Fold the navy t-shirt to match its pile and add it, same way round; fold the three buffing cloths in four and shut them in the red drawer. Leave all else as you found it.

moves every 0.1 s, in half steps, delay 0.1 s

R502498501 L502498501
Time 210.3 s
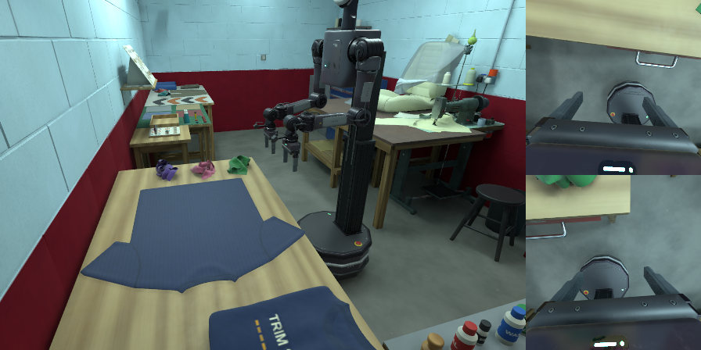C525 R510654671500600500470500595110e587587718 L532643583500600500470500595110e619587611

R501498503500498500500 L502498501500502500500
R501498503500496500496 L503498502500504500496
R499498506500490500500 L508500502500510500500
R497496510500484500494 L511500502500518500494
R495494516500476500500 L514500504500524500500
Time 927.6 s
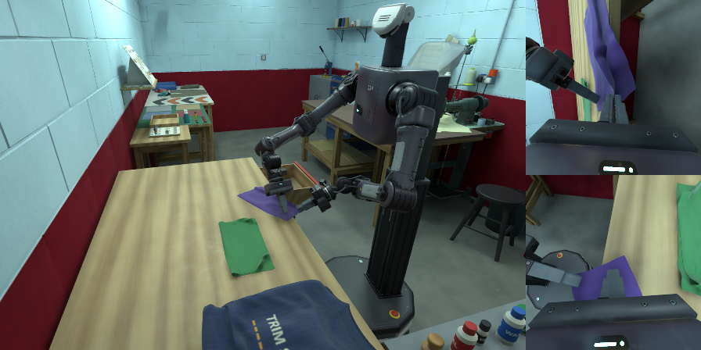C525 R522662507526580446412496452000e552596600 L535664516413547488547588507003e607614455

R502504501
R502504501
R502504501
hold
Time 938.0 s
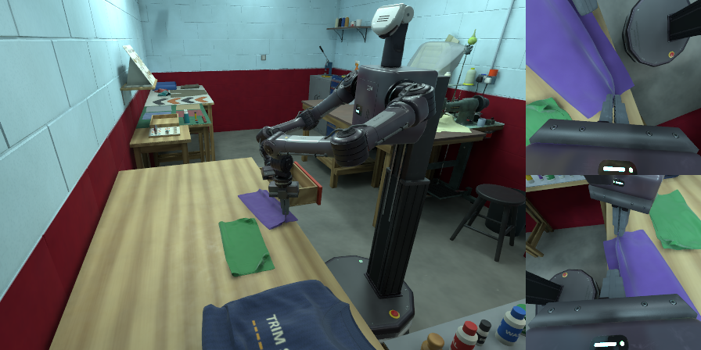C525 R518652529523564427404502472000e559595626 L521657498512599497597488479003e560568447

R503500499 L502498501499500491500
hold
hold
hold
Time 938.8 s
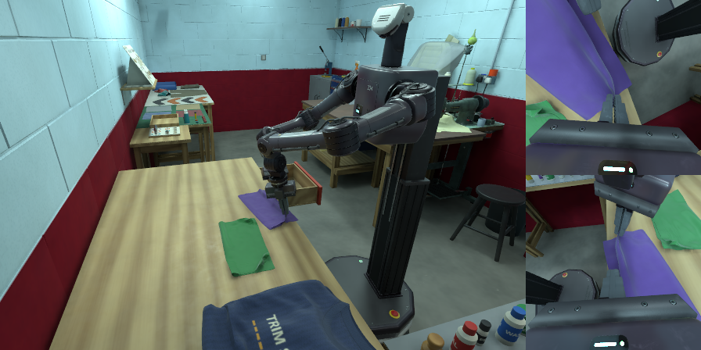C525 R518652529523564427404502472000e559595626 L521657497522597496595477480003e555563454

L513504500494500470500e464474593
L513504500493500468500e471480615
L513502498493500468500e482498632
L511500498493500474500e496516626
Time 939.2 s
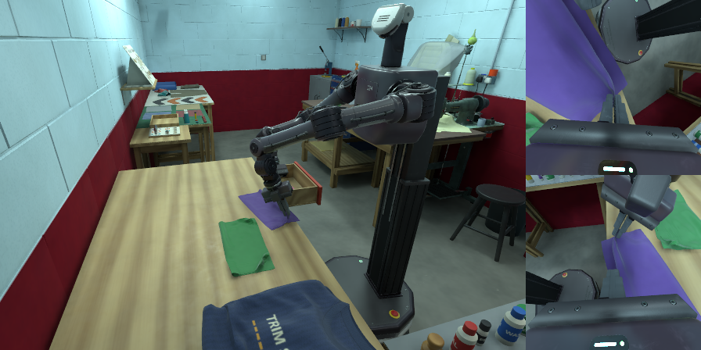C525 R518652529523564427404502472000e559595626 L523658498543590491588456481003e549557472

L506496502495500483500e505524602
L503494503
hold
hold
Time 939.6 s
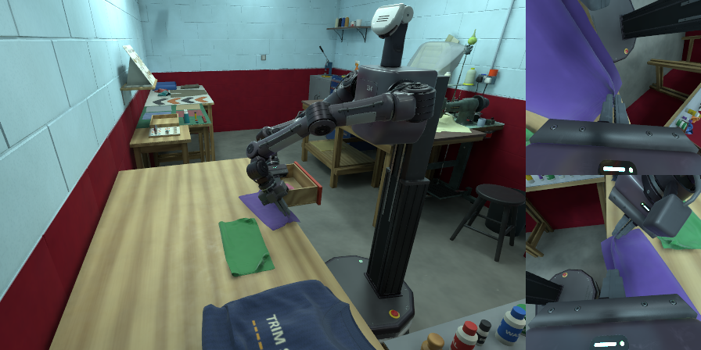C525 R518652529523564427404502472000e559595626 L523658498555583488581444483003e548560491

hold
hold
hold
L510498497
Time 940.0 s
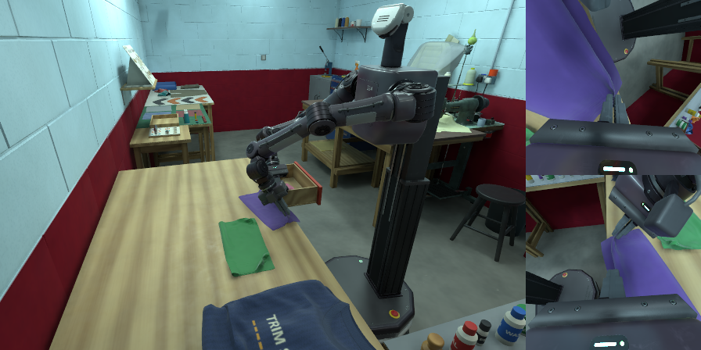C525 R518652529523564427404502472000e559595626 L524658498555583488581444483003e548560491

L512498496
hold
hold
hold
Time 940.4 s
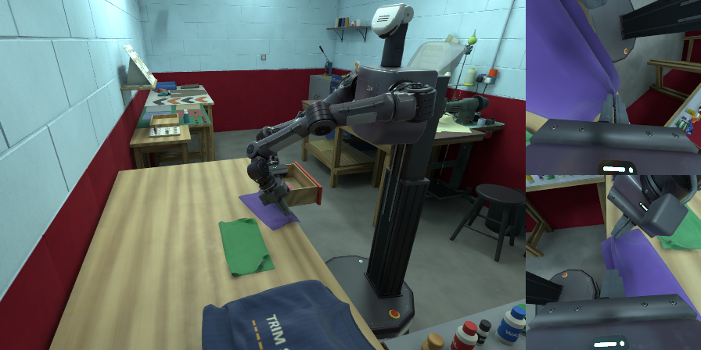C525 R518652529523564427404502472000e559595626 L524658498555583488581444483003e548559490

L506500500
L506502500
L505506498502500501500e502498505
L501508496501500503500e501496503
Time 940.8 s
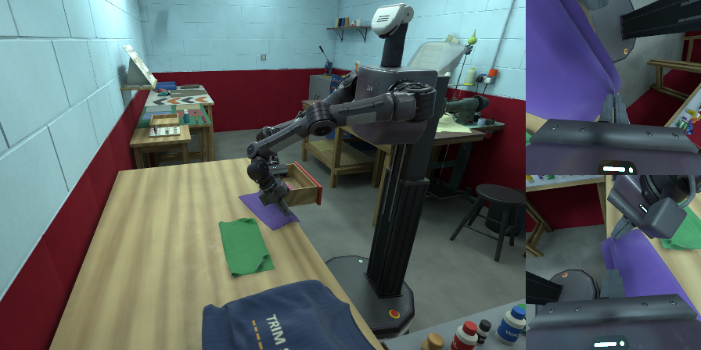C525 R518652529523564427404502472000e559595626 L524659498555583488581444483003e548560490

L499508496501500504500
L499508497
L496506499502498505500
L494504498
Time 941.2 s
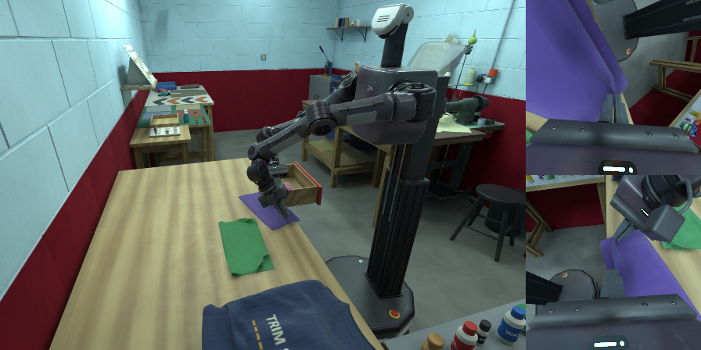C525 R518652529523564427404502472000e559595626 L523661498553584489582446483003e548559490

L496502494501500503500
L500500500
L503498499499500502500
hold
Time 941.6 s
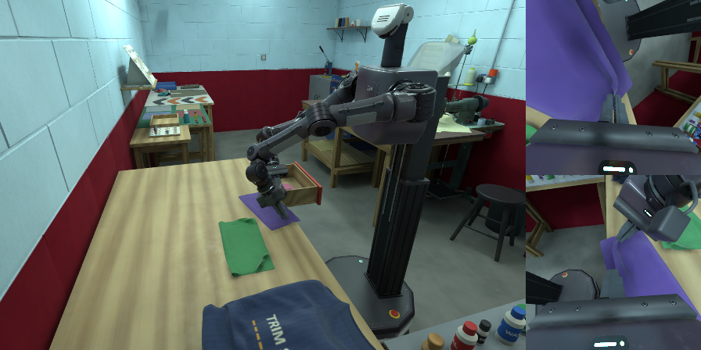C525 R518652529523564427404502472000e559595626 L521662498551585490583448482003e548560490

hold
hold
L505498498500500500519
hold
hold
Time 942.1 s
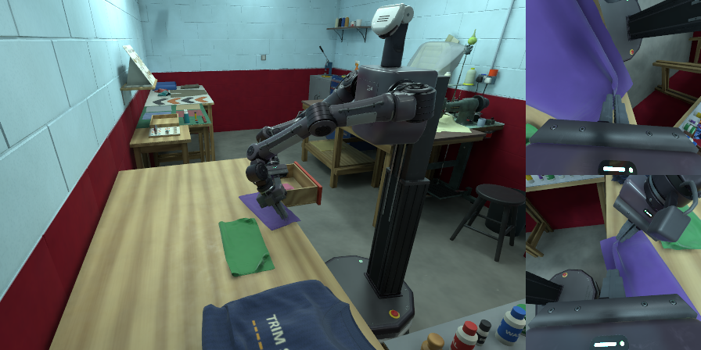C525 R518652529523564427404502472000e559595626 L521662498551585489584448483003e548560490

hold
hold
hold
L508500496501498503500
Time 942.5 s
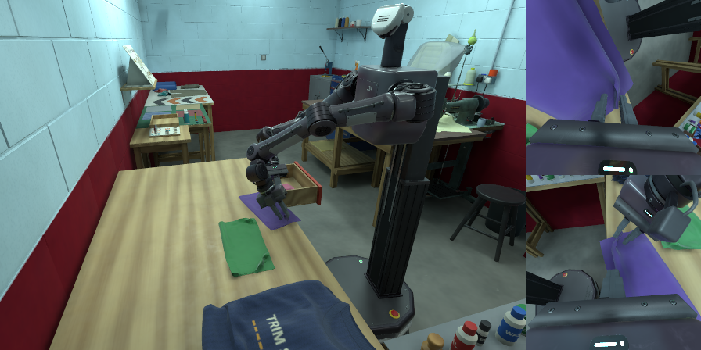C525 R518652529523564427404502472000e559595626 L521662498551585489584448483022e548560490

L507498498502496507500
L505498498502492513500
L504498501503486522500
L501496504504480529500
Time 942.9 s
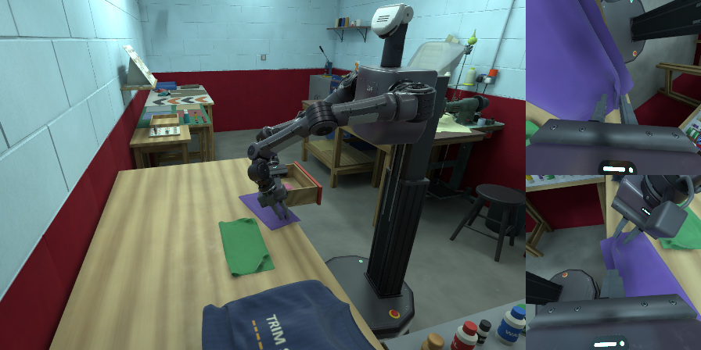C525 R518652529523564427404502472000e559595626 L521662498547588492587453485022e548557481

L500496506503478531500
L500498506503478533500
L502502507501478532500
L502502507498478529500e516496457
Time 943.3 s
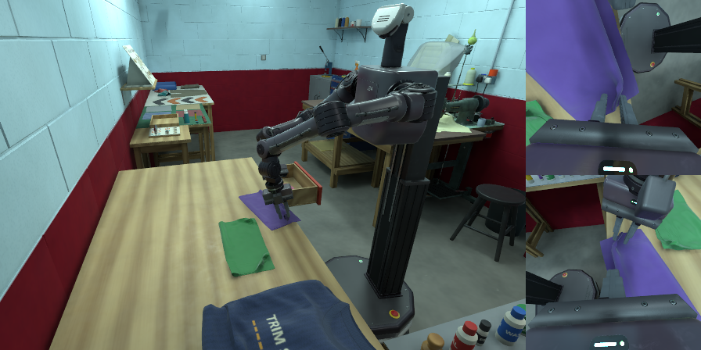C525 R518652529523564427404502472000e559595626 L521662499525597499597475499022e551553460

L502502507498480529500
L502502507499482525500
L502502505500488517500
L501500503499494508500
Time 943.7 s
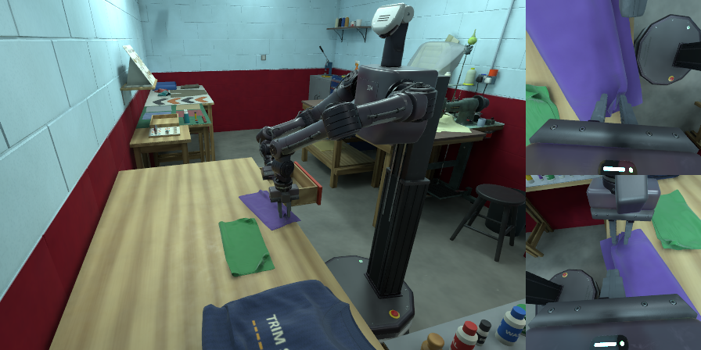C525 R518652529523564427404502472000e559595626 L520662501504600500599496514022e555552450

hold
hold
L504500499500500500500
hold
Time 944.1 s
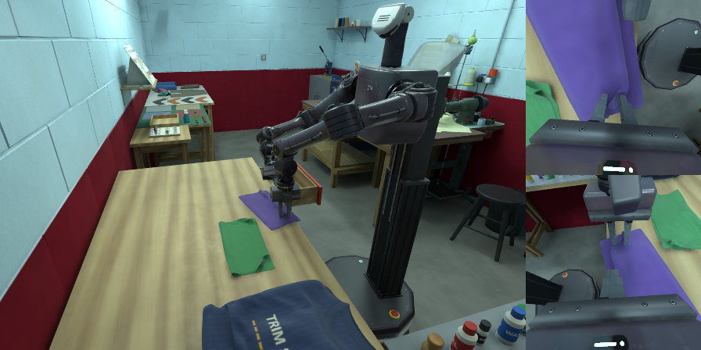C525 R518652529523564427404502472000e559595626 L520662501500600500598500517022e555552450

hold
hold
L500498500
L497500501
L497500501
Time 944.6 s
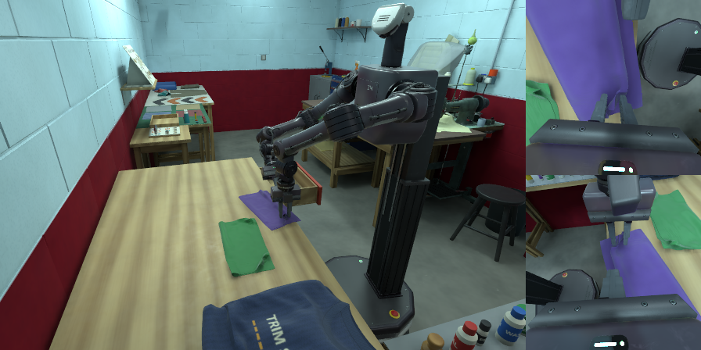C525 R518652529523564427404502472000e559595626 L520662501500600500598500517022e555552449

hold
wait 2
L503500499
L503502499
L503504499
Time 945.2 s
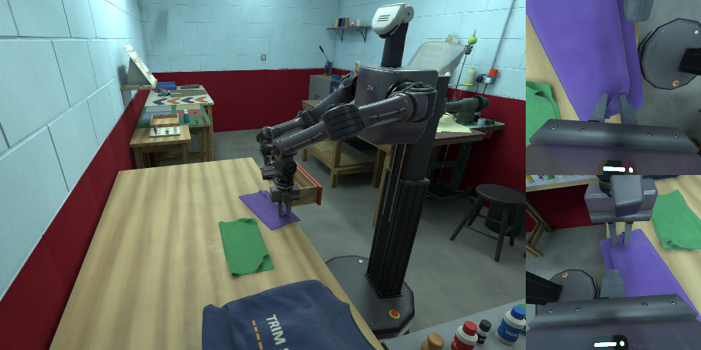C525 R518652529523564427404502472000e559595626 L520663501500600500598500517022e555552450

hold
L500502500
L500504500
L502504501
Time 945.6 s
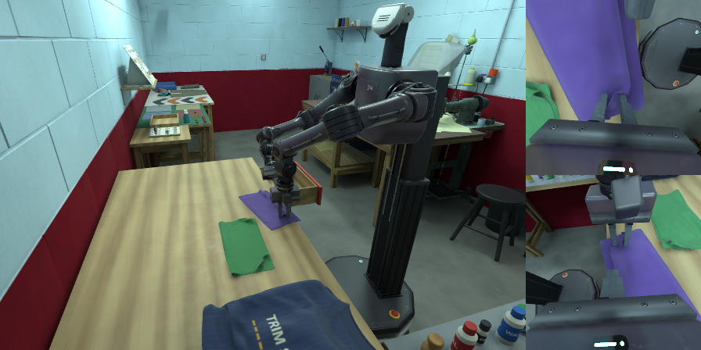C525 R518652529523564427404502472000e559595626 L520664501500600500598500517022e555553450

L503502499
L503502499
L503504499
L502504501
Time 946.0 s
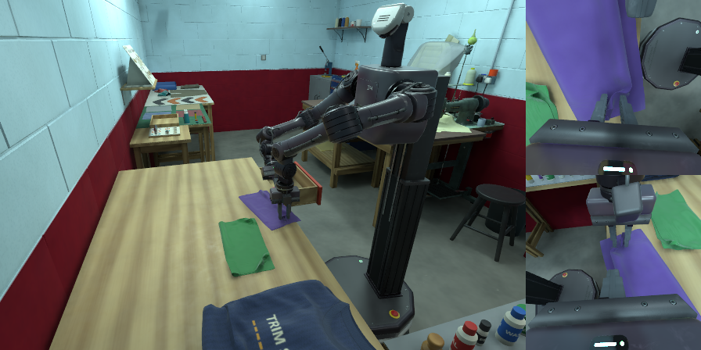C525 R518652529523564427404502472000e559595626 L520665501500600500598500517022e555554450

L502504501
L502498501
L503498499
hold
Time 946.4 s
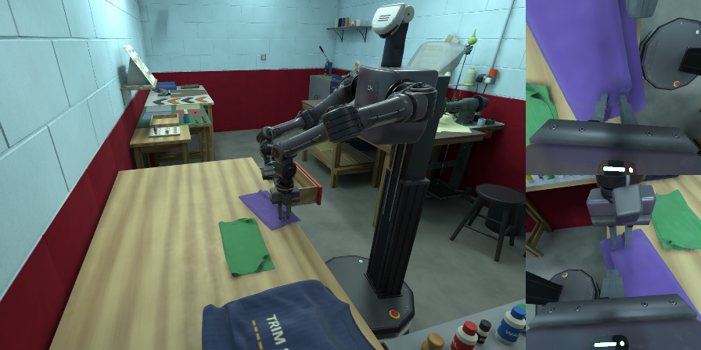C525 R518652529523564427404502472000e559595626 L520665501500600500598499517022e555554451

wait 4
L502502501
hold
L497502497
L493502495
L489502494
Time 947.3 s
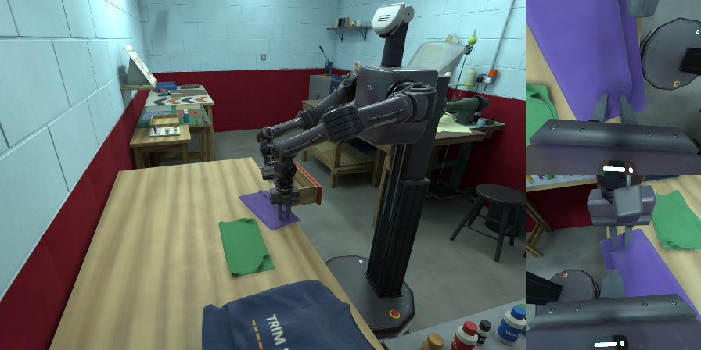C525 R518652529523564427404502472000e559595626 L519665501500600500598500517022e555554451

L486502493
L484502492
L484502492499500502506
L488502493
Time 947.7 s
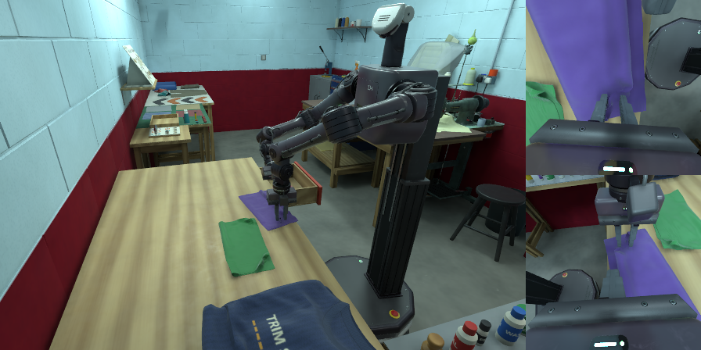C525 R518652529523564427404502472000e559595626 L516665500501600500598499517022e555554451

L491502495499500502512
L499502497
L506502500500502500511
L511502500500504500500
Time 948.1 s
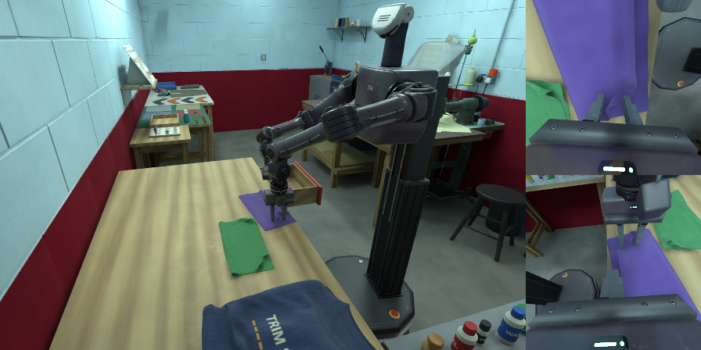C525 R518652529523564427404502472000e559595626 L514665499500600500598500517034e555554452

L511502500500504500506
L513502500500504500500
L513502500500504500507
L511502500500504500500
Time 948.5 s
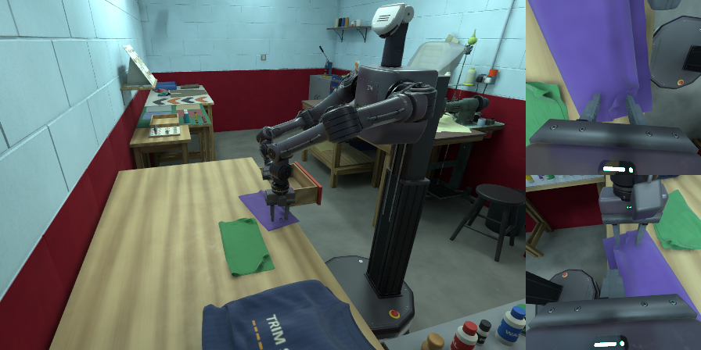C525 R518652529523564427404502472000e559595626 L515665499500600500599500515046e555554451

L511502500500504500506
L511502500
L511502500498504499500
L511502500
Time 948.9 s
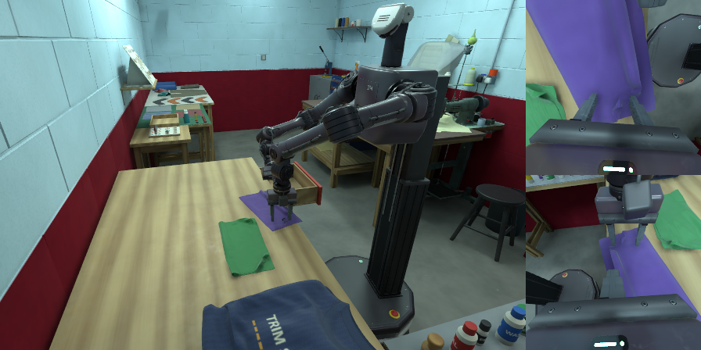C525 R518652529523564427404502472000e559595626 L517665499500600501599500513058e555554450

L510502502500504500500
L508502501
hold
hold
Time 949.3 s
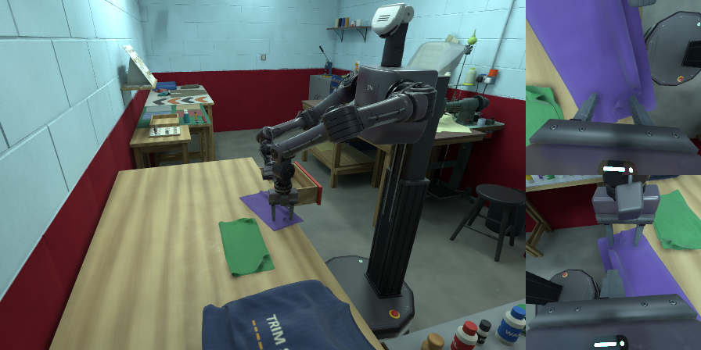C525 R518652529523564427404502472000e559595626 L518665499500600500599500510058e555554450

L501502498
L496502494
L488500491
L484500490499500502497
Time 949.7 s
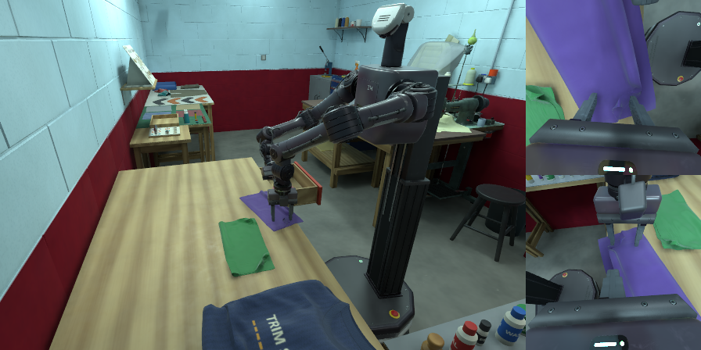C525 R518652529523564427404502472000e559595626 L517665499500600501599499510059e555554450

L482502491499500502496
L480502491499500502509
L483500489
L484502490500500500500
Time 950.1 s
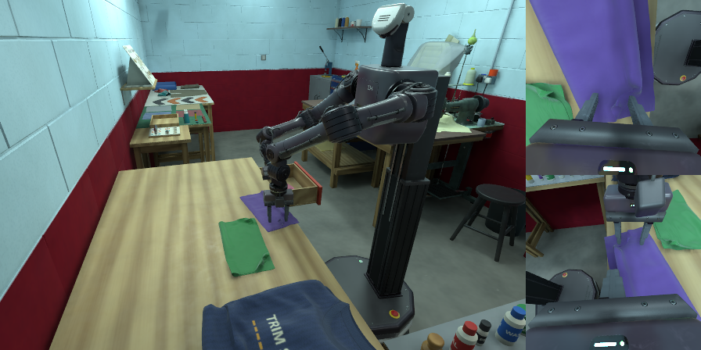C525 R518652529523564427404502472000e559595626 L513665497500600500599500510055e555554451

L491502495499500497500
L498502499499500496500
L502504501500500494500
L502504501502500494500
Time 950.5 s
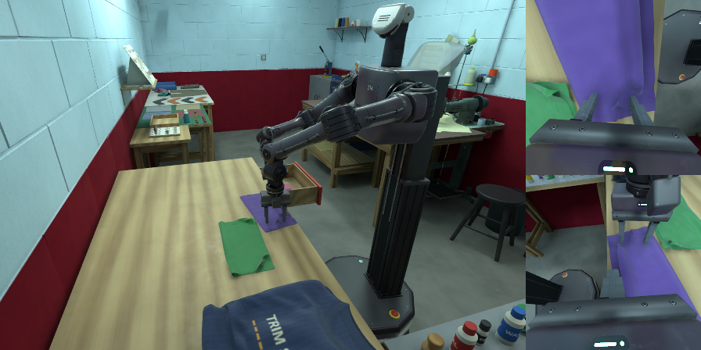C525 R518652529523564427404502472000e559595626 L511665496503600500599497510057e554554453

L502504501501500496500
hold
L504506500
hold
hold
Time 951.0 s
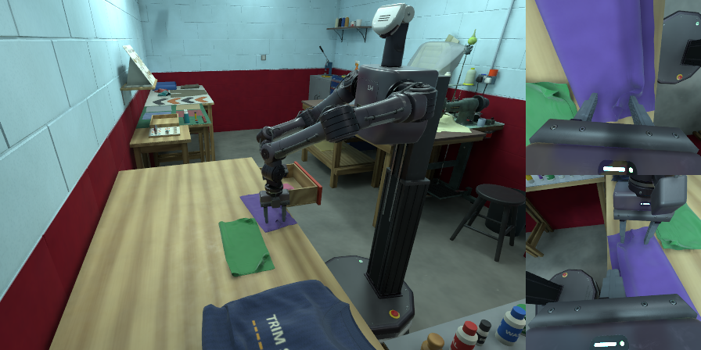C525 R518652529523564427404502472000e559595626 L511665496504600501599496510057e554554454

L502498501500500500500
hold
L503500499
hold
hold
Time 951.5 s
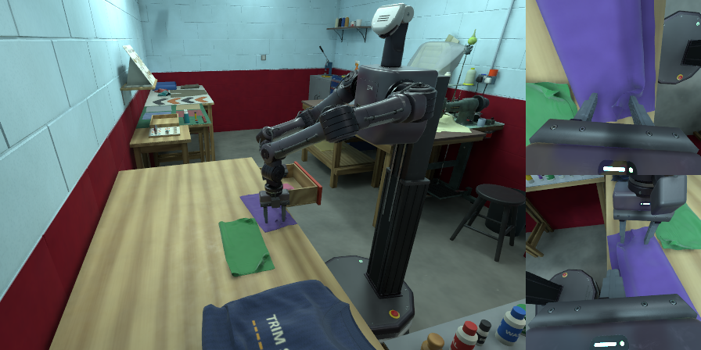C525 R518652529523564427404502472000e559595626 L511665496504600501599496510058e554554453

hold
L502500501500500500506
hold
hold
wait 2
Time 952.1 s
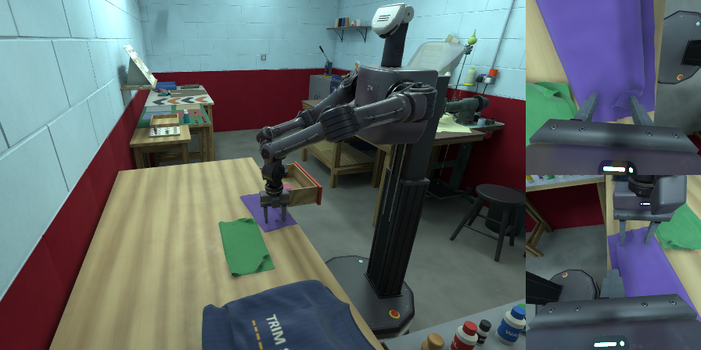C525 R518652529523564427404502472000e559595626 L511665496504600501599496510058e554554453

hold
hold
hold
L503500499
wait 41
L503500499500500500505
L504502499
L509506499501502498510
L511506500
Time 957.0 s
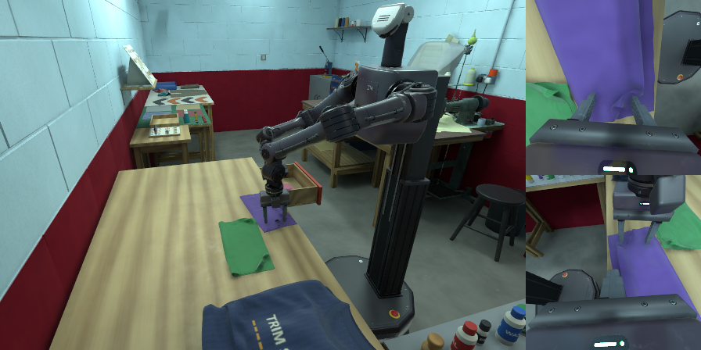C525 R518652529523564427404502472000e559595626 L511665496504600501599496510064e554554453

L511506500500502500504
L513506499500504500500
L511506498
L511506498501502498500
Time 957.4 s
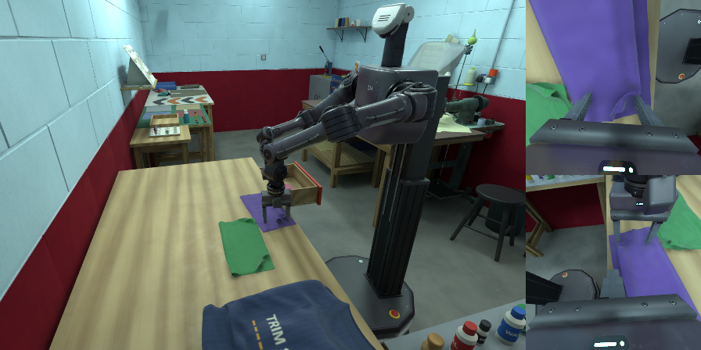C525 R518652529523564427404502472000e559595626 L512665496502600501600498508078e554554452

L513506498499502497500
L513506500499502497500
hold
hold
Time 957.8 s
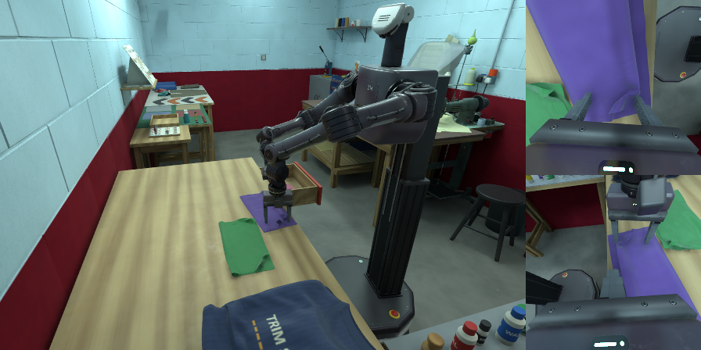C525 R518652529523564427404502472000e559595626 L513665496501600500600499507078e555554451

L506494500
L506486500501500496497
L499488497501500498496
L496494494
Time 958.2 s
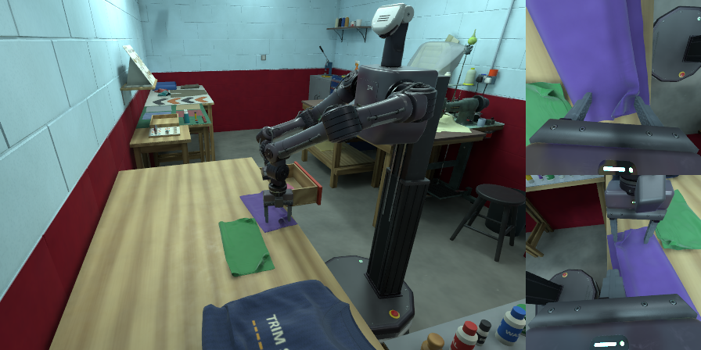C525 R518652529523564427404502472000e559595626 L513664496502600500600498507078e555553451

L494498493
L494498493
L497498497500500500497
hold
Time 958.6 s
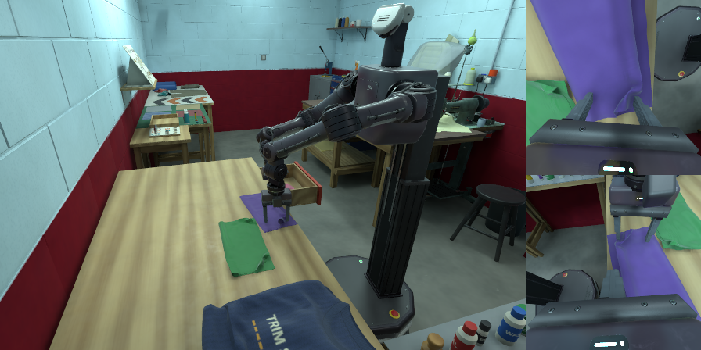C525 R518652529523564427404502472000e559595626 L512663495503600500600497507074e555553451

L502498501500500500497
hold
L503498499500500500497
hold
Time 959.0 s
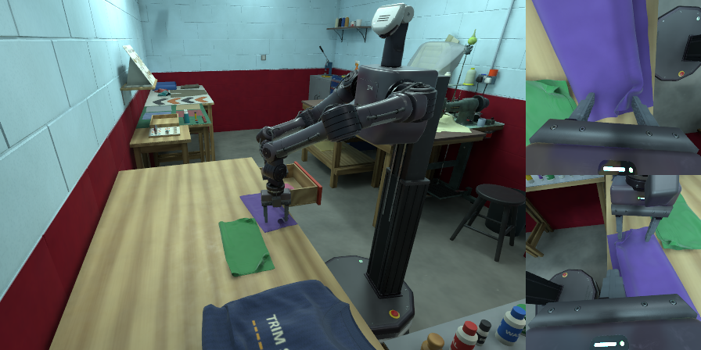C525 R518652529523564427404502472000e559595626 L512663495503600500600497507068e555553451

L503500499500500500497
hold
L502498501500500500497
L502498501
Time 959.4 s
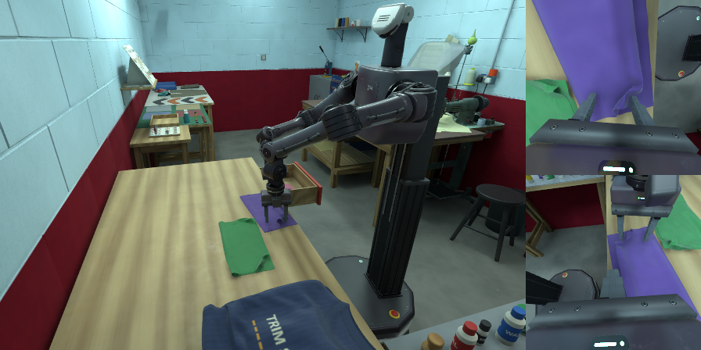C525 R518652529523564427404502472000e559595626 L512663494503600500600497507062e555553451

L498500499501500504497
L496502499500500506500
L498504499501500504500
L500504500
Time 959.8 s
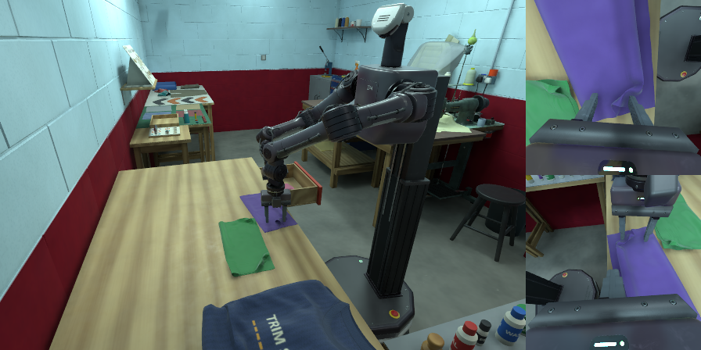C525 R518652529523564427404502472000e559595626 L511664494501600500600499507056e555553451

L502504501499500502500
L502502501
L503502499
L503504499
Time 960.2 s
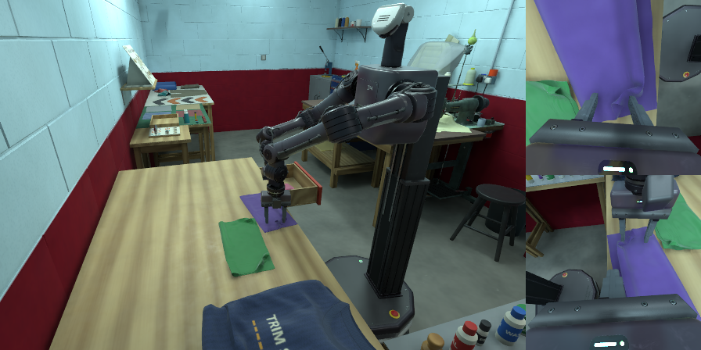C525 R518652529523564427404502472000e559595626 L511665495500600500600500507056e555554451

L503504499
L503498499
hold
hold
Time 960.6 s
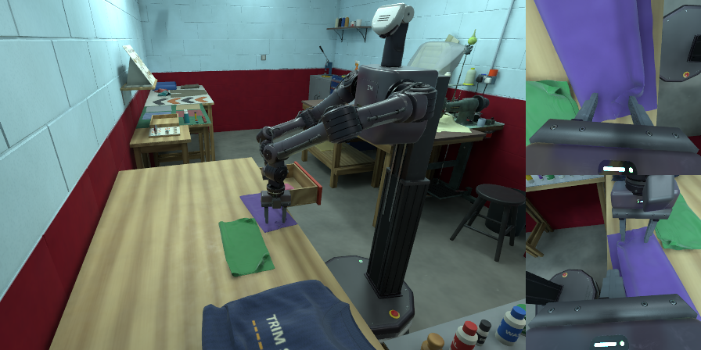C525 R518652529523564427404502472000e559595626 L511665494500600500600500507056e555554451

hold
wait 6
L503502499501500498500
L504504499499500496506
hold
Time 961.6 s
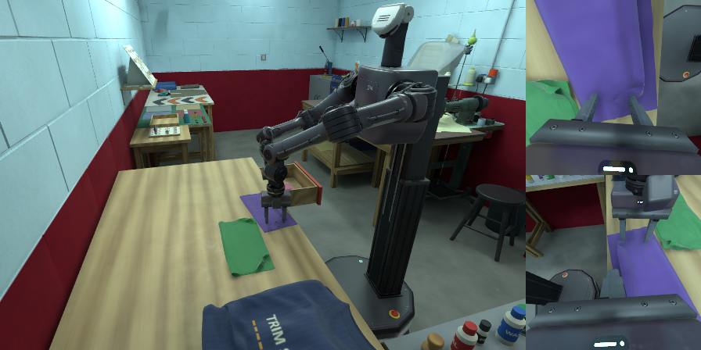C525 R518652529523564427404502472000e559595626 L511665494500600500600500507056e555554451

L503502499501500498500
hold
L503504499500500500507
L506504500
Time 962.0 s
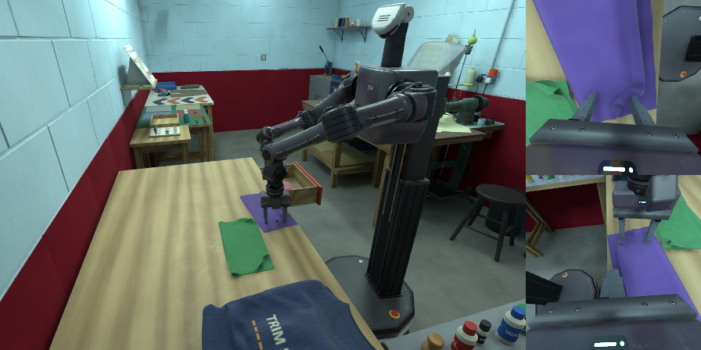C525 R518652529523564427404502472000e559595626 L511665494502600500600498507061e555554452

L508504501500500500506
L510504502
L511504500500500500505
L513502500
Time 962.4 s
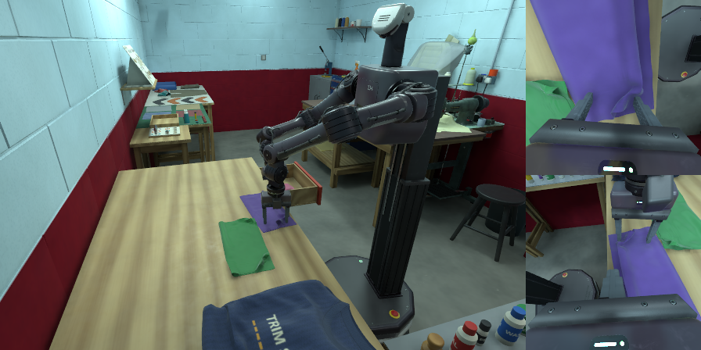C525 R518652529523564427404502472000e559595626 L511665494501600500600499507074e555554451

L511502500500500500506
L511504500
L511504500501500498506
L513504500
